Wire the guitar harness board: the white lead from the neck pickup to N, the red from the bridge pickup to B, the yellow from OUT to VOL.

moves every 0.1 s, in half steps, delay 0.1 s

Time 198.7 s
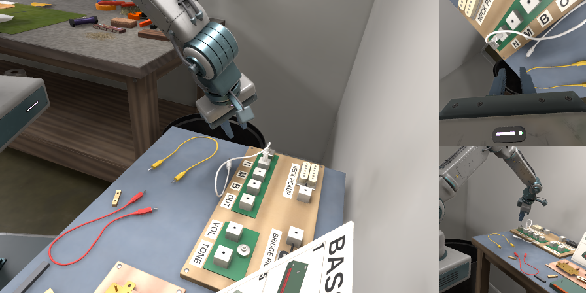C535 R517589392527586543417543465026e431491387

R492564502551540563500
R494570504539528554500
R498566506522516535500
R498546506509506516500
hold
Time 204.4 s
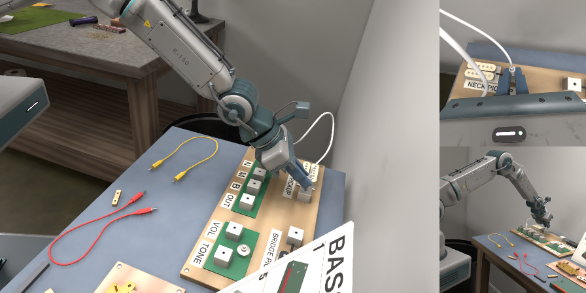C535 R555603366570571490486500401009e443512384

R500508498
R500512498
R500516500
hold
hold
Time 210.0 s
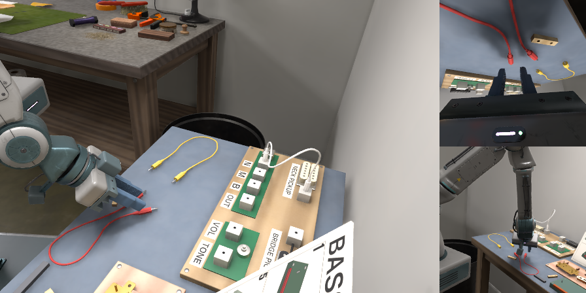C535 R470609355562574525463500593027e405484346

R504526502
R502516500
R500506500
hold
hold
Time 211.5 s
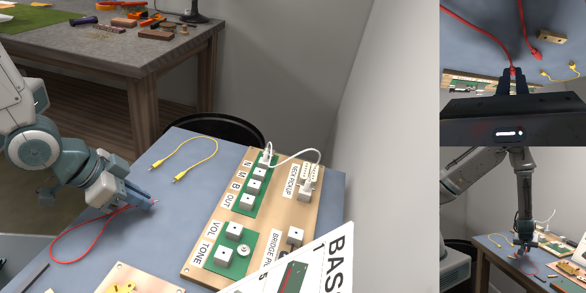C535 R474609355562575523462503592010e406485347

R559432521446450501500e489456557
R561446519442442501500e507470564
R563458519442436499500e528482581
R563466521442432499500e539490592
R563474523444428499500e540500582
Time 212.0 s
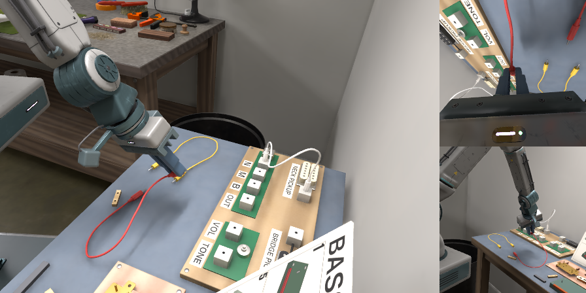C535 R490593360553584512424541550010e406475365

R563480521444426497500e535508562
R563486519444424493500
R563490519445424489500
R561496517445426487500
R561502515443428483500
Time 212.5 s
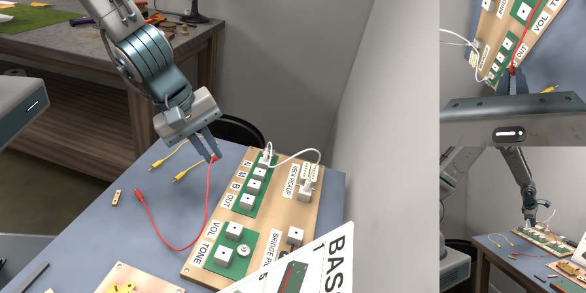C535 R508589365552585503420550466010e415477379

R561508517439430479500
R559514515437432477500
R557522513435438477500
R555532513435444479500
R541540512449460485500
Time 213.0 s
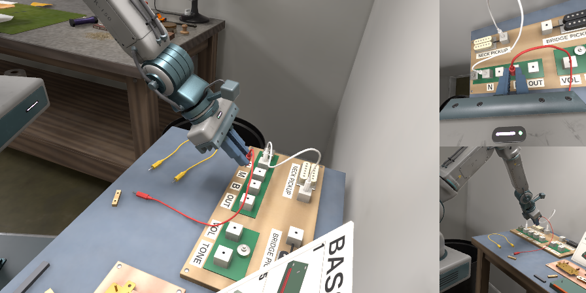C535 R524593369568573493469519407010e423484376

R524544507467476490500
R510528501486490495500
hold
R498500500
hold
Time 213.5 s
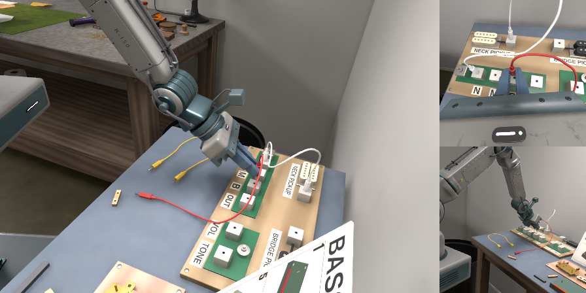C535 R529600370574567489485500401010e430492378

R500502500
R498508498
R496516498
R496516498
R498510500
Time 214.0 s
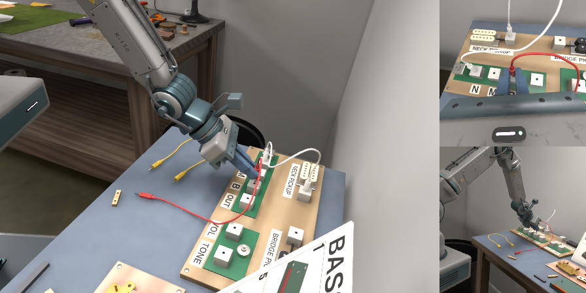C535 R528602370574567489485500401010e431493378

R500506500
R502504500
R500504500
R500504502
R500508500
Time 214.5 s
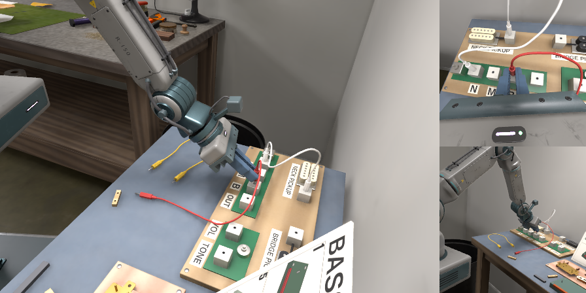C535 R528603370574567489485500401010e432494377

R500510500
R500514500
R500518500
R500514500
hold
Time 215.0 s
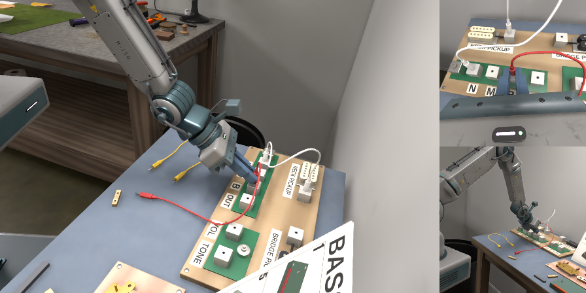C535 R528605370574566489485500401010e432495377

hold
R502520500500500504500
R502526500500500506500
R502530500500500508500
R500532500501500510500
R502534500500498506500
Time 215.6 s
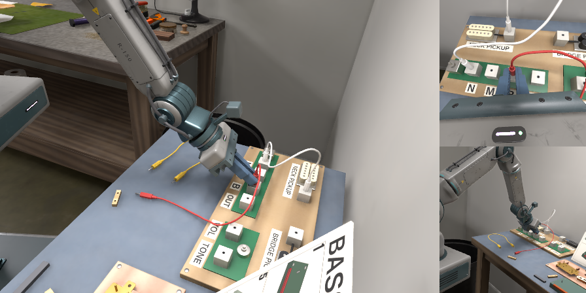C535 R528606370574567488485500401010e433496377

R502538500502498502500
R502540500502500508500
R502544500503500512500
R502548500503500510500
R502550500502500506500
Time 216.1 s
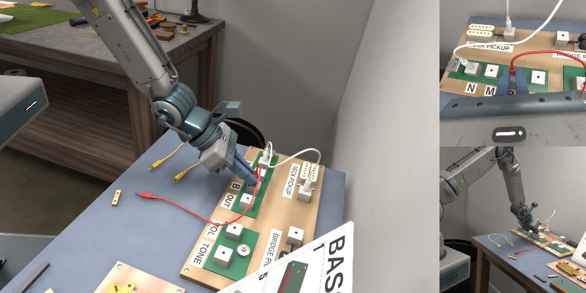C535 R528606370574567488485500401010e433497377

R502550500503500510500
R502550500503500514500
R502550500503500510500
R502548500502500504500
R502530500502500504500
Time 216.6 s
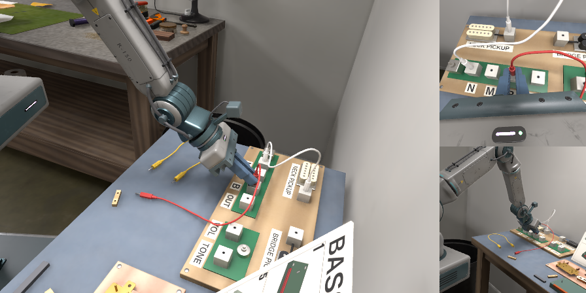C535 R528606370574566488485499401010e434497377

R500512500502500506500
R500504500
R500500500
hold
R500498500
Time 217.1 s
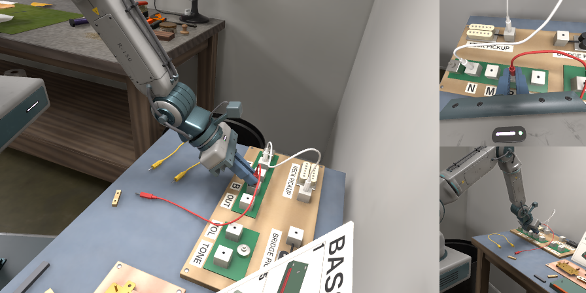C535 R528606370574567489485500401010e433496377

hold
hold
R500498500500500500516
hold
hold
hold
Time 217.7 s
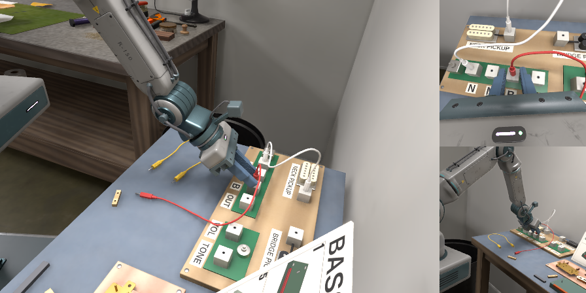C535 R528605370573567489485500401026e433496377

R488492501
R468474502
R444456503500494508500
R422444500501484526500
R410446497502476546500
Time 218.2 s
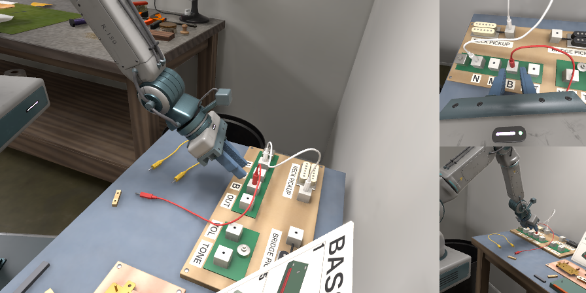C535 R519599371570571491488500401026e428489377

R406452493501468562500
R407466491498468574500
R409476487494472584500
R411486489491484591500
R415498486489500593500
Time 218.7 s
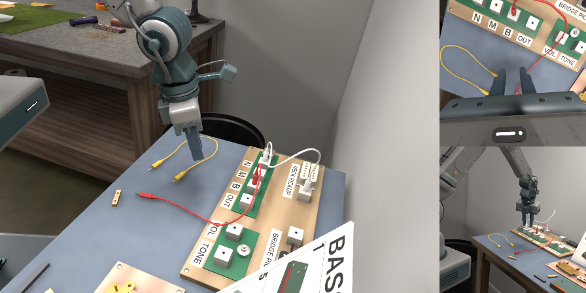C535 R497589369524597503512500401026e416477379

R423510486489514591500
R429524488493528589500
R435542491498538584500
R442560493502542576500
R456566494505536560500
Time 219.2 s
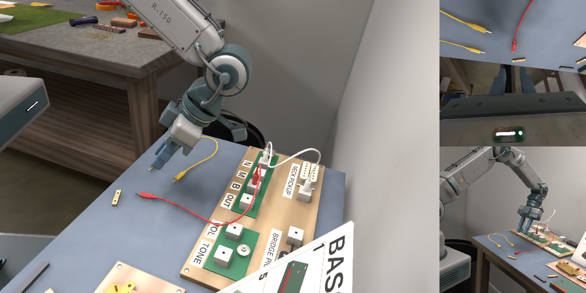C535 R476595366441581506491501400026e435498382

R472562497504522536500
R484544501503510516500
R492520500502504506500
hold
R500502500
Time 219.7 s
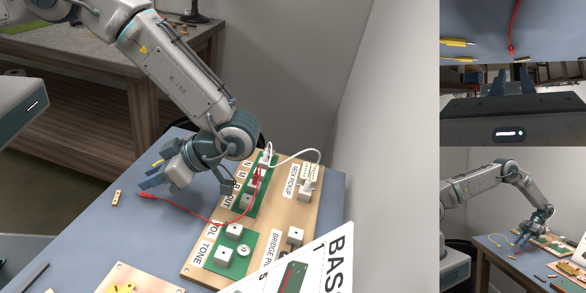C535 R470606366426564519476500403026e444519376

hold
hold
R498520500
R496542498
R496548498498500500500
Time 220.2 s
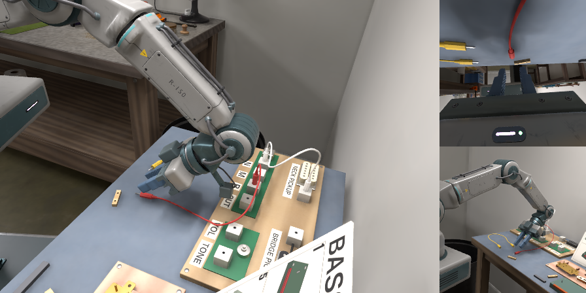C535 R470607366426564518476500403026e445520376

R498540500
R500526502
R500514500
R500506500
hold
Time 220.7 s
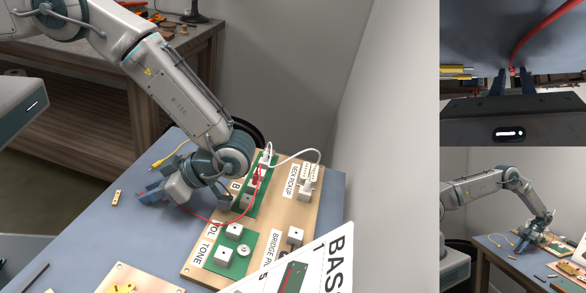C535 R470616366425564518476500403026e446526376

R500506500500498498475
hold
hold
hold
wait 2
R506476498
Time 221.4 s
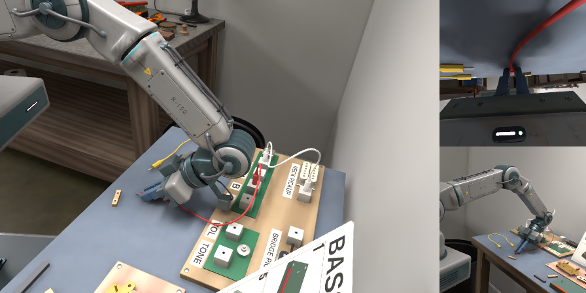C535 R470616366426564517477500403010e446526376

R518444493500502496500
R541420484495502484500
R565416477492502468500
R589424469490502452500
R600438463487502443500
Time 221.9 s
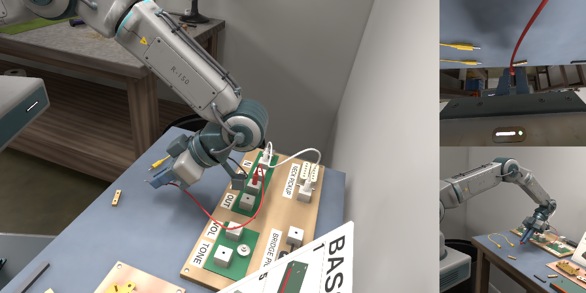C535 R476604363431571516476500403010e443516376

R610454460485502435500
R616466458482502431500
R618478456482504427500
R620486456480504425500
R622496456480504425500
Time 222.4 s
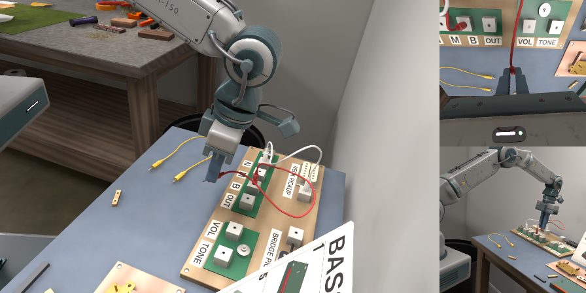C535 R507589352488599504474500404010e436502376

R622508458480502425500
R618526458478502425500
R606540462480504431500
R573548474485502451500
R539550486493502472500
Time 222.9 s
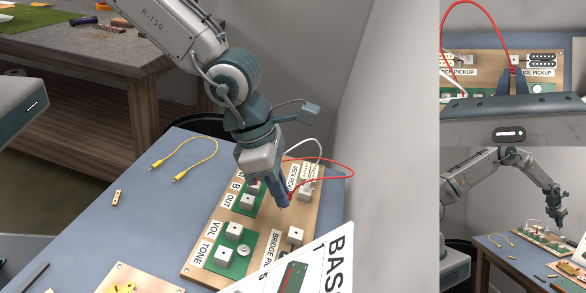C535 R536592341546588486471500404010e436502374

R516532495497500486500
R504514500
hold
hold
hold
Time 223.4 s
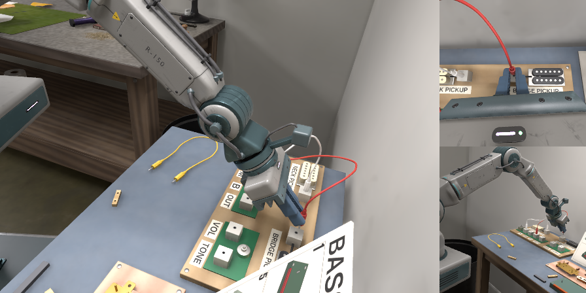C535 R544599338562576481470500404010e438507372

hold
hold
hold
R498508498
R496516498
R496516498
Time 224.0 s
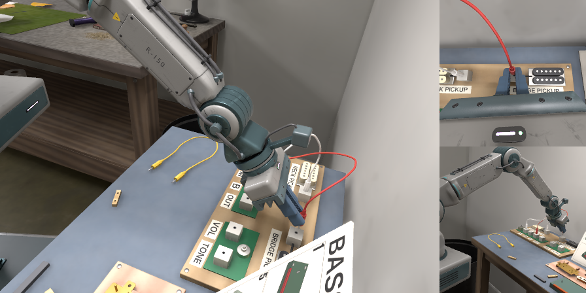C535 R544600338562577481471500404010e438507372

R498510500
R500504500
R502504500
hold
R500504500
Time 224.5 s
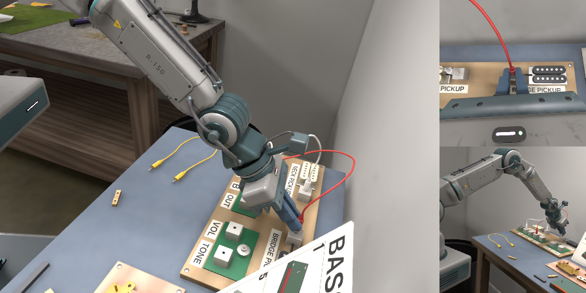C535 R544603338562577481471500404010e439508371

R500506500
R500508498
R500514498
R500518500
hold
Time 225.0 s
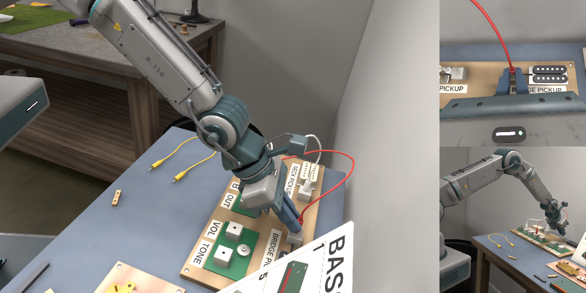C535 R543603338562576481471500404010e439509371

R502512500
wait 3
R502516500500500502500
R502520500500500504500
R502524500
R500526500502500506500
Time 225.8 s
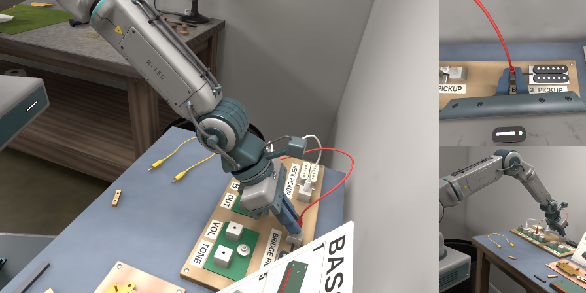C535 R543605338562576481471500404010e439510372

R502526500500500504500
R502526500500500502500
R502516500
R500506500502500502500
R500502500
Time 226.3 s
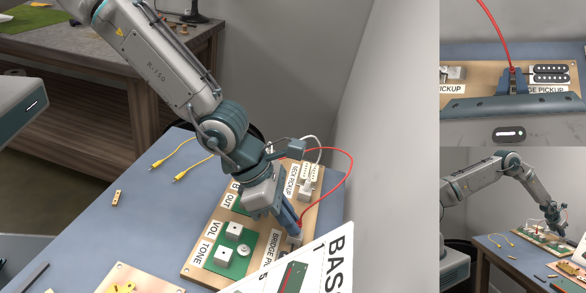C535 R543606338562576481470500404010e440510372

R500498500
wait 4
R500496500
hold
hold
R500496500500500498516
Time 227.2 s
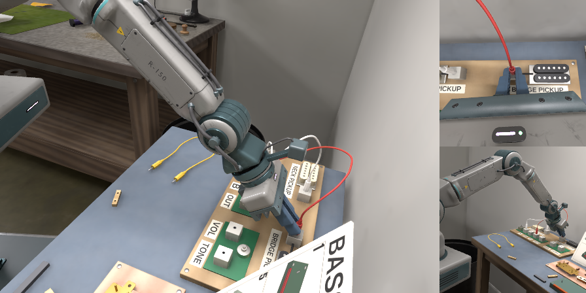C535 R544606338561577481470500404010e439510372

hold
hold
hold
R490490505
R473472511
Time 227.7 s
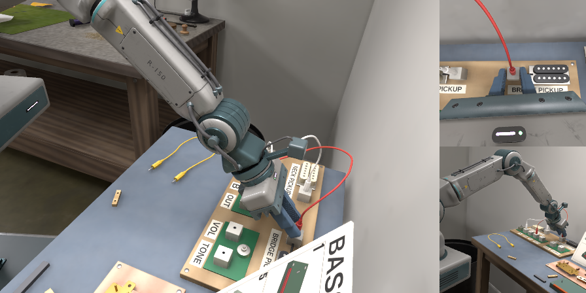C535 R544605338562576481470500404026e439510371

R451452525500494508500
R430442540503482522500
R418444550506470536500
R415452556507460550500
R417466560505452560500
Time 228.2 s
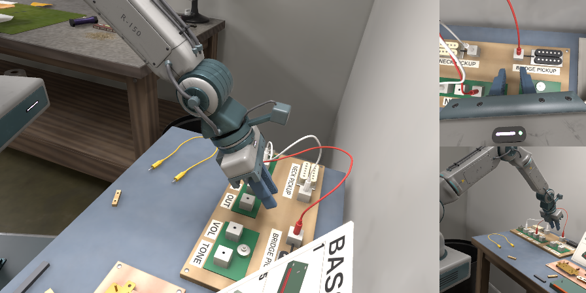C535 R529593346552585490482499402026e429494371

R419476562499448564500
R423484560491446567500
R427492562485444567500
R431502560477444565500
R433512556471444564500
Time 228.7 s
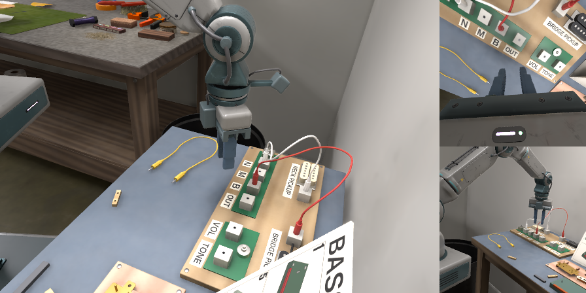C535 R509587362499600499530499405026e430493376

R437518553465446558500
R441528553461446554500
R444542549456448548500
R450558543456452540500
R461562530463462530500
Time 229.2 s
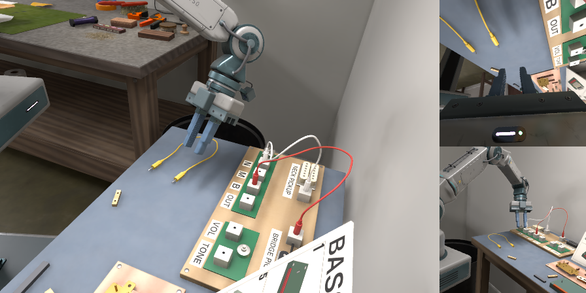C535 R493593377460581457573499431026e439503398

R477558515477476517500
R488542503488488509500
R496520498
hold
R500500500
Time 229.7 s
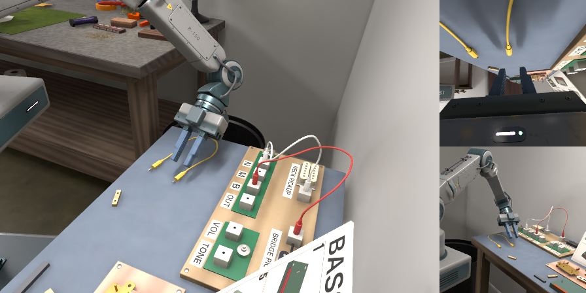C535 R487606381460564435585500448026e443512410

R500500500500500500500
hold
R498504502
R496522502500504500500
R496540502500506500500
R496546500500506500500
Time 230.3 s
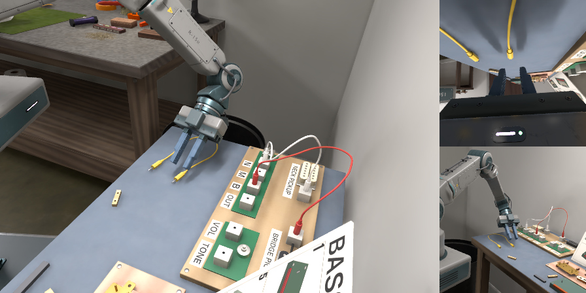C535 R486609381458564436584500446026e443514410

R498540500500504498500
R498528500
R500516502
R500506502
R500506502500500500474
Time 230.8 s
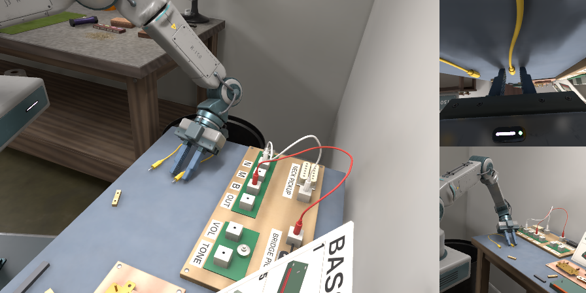C535 R486616381457564436583499444026e446520410

hold
hold
hold
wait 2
R504476498
R508444496506502496500
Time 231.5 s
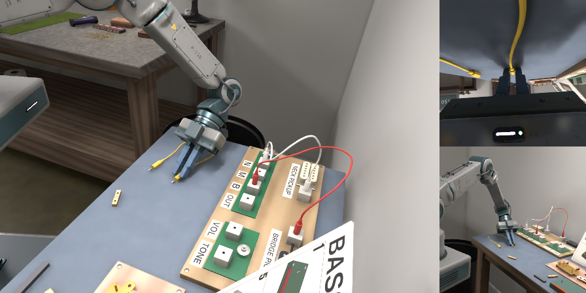C535 R486616382457564436583500444010e446521411

R519418487519512485500
R531416478537524474500
R541428472548534461500
R544444470554542451500
R549456471551546443500
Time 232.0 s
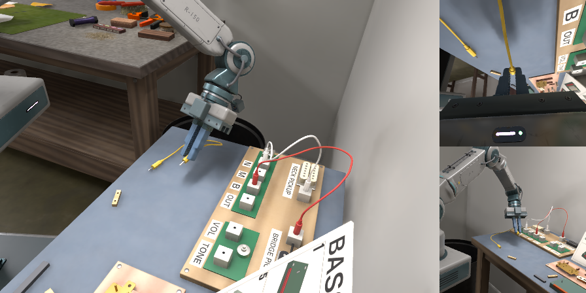C535 R491599379461580454576499435010e439503397

R552466469547546437500
R554474469541550432500
R558482467534554430500
R562490465526558431500
R566502463517560433500
